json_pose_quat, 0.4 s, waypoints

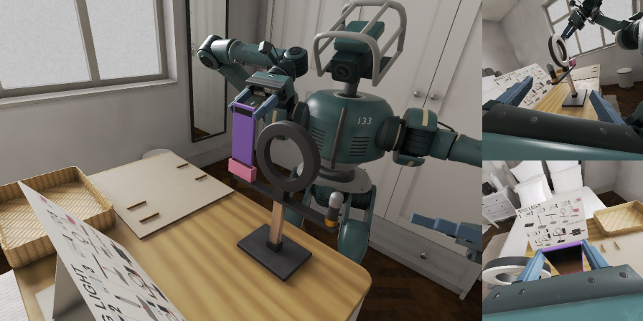R 421 -201 1149, 84 -30 -46, -34 -94 -2, 70. L 460 211 1004, 4 -100 9, -84 -8 -53, 110. Base. Camera 995 42 1334, -82 -35 -45, -42 91 4
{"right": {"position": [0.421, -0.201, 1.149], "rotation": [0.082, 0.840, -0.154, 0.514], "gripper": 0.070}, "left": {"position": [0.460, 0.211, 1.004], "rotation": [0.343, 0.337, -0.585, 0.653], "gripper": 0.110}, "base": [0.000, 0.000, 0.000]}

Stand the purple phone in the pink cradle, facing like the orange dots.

{"right": {"position": [0.421, -0.201, 1.132], "rotation": [0.081, 0.845, -0.150, 0.507], "gripper": 0.059}, "left": {"position": [0.460, 0.212, 1.004], "rotation": [0.343, 0.338, -0.585, 0.653]}, "base": [0.000, 0.001, 0.001]}
